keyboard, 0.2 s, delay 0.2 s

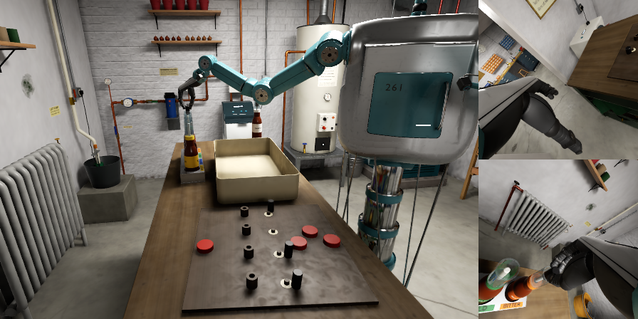R -246 188 1267, -4 100 7, -94 -6 35, 12, tips 16 33 124, 23 60 125, 6 61 125. L 508 193 475, 0 100 0, 37 0 93, 96, tips 15 12 123, 21 -106 124, 4 -106 125. Base. Camera 453, -1 34 94, 100 1 0

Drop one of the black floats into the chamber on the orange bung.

R> f1 x12
